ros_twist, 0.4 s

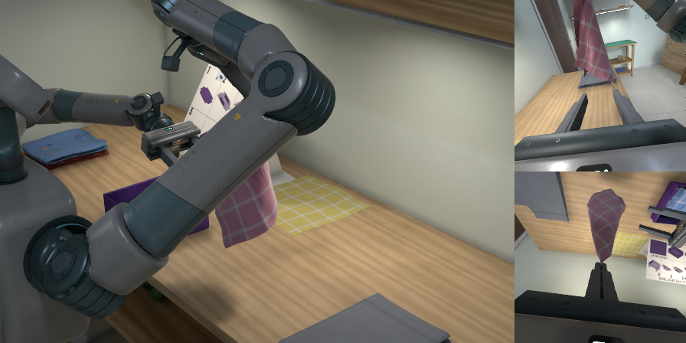R 524 -74 1231, 61 2 -79, 2 100 5, 2. L 511 89 1008, 0 -95 -31, -100 0 -1, 60. Base. Camera -381 -1306 1754, 54 73 -41, 79 -61 -3

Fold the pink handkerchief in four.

right_twist: {linear: {x: 0.000, y: 0.000, z: 0.000}, angular: {x: 0.00, y: 0.00, z: 0.00}}
right_gripper: {position: 0.000}
left_twist: {linear: {x: 0.000, y: 0.000, z: 0.000}, angular: {x: 0.00, y: 0.00, z: 0.00}}
left_gripper: {position: 0.060}
cmd_vel: {linear: {x: 0.000, y: 0.000}, angular: {z: 0.000}}
